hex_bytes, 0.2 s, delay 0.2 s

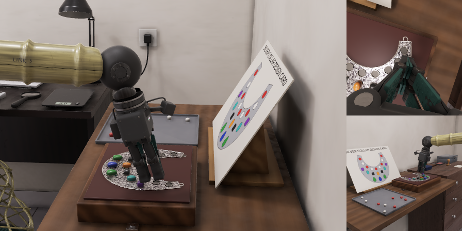R -44 453 873, 25 97 -1, -6 0 -100, 0. Base. Camera 1380, 0 35 94, 100 -1 0

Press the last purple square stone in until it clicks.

800800800800800800FFF800800800
